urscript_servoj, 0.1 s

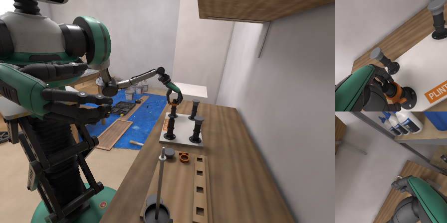R joints 17 16 -4 134 51 -71 94, 458 -54 410, 17 99 -2, 91 -16 -39, 96, tips 15 -12 123, 21 106 124, 4 106 125, -13 107 122, -28 104 102. L joints -20 19 66 110 44 -79 -18, 221 623 120, 1 -1 -100, -86 -51 0, 46, tips 14 -18 124, 21 -79 125, 4 -79 125, -12 -70 122, -27 -73 109. Torso joints 316. Base. Camera 748 -215 503, -51 75 -42, 80 59 9
servoj([0.3005, 0.2758, -0.0674, 2.3355, 0.8833, -1.2391, 1.6457]) # right
rq_move(0) # right
set_thumb([0.015, -0.012, 0.123]) # right
set_index([0.021, 0.106, 0.124]) # right
set_middle([0.004, 0.106, 0.125]) # right
set_ring([-0.013, 0.107, 0.122]) # right
set_little([-0.028, 0.104, 0.102]) # right
servoj([-0.3416, 0.3230, 1.1439, 1.9192, 0.7643, -1.3710, -0.3114]) # left
rq_move(134) # left
set_thumb([0.014, -0.018, 0.124]) # left
set_index([0.021, -0.079, 0.125]) # left
set_middle([0.004, -0.079, 0.125]) # left
set_ring([-0.012, -0.070, 0.122]) # left
set_little([-0.027, -0.073, 0.109]) # left
set_torso([0.316])
set_base([0.000, 0.000, 0.0000])

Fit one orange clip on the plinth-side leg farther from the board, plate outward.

servoj([0.3066, 0.2739, -0.0743, 2.3330, 0.8765, -1.2405, 1.6496]) # right
servoj([-0.3334, 0.3194, 1.1261, 1.8541, 0.7733, -1.3512, -0.3338]) # left
rq_move(172) # left
set_thumb([0.018, -0.060, 0.108]) # left
set_index([0.020, -0.051, 0.118]) # left
set_middle([0.005, -0.062, 0.121]) # left
set_base([0.000, 0.000, -0.0001])
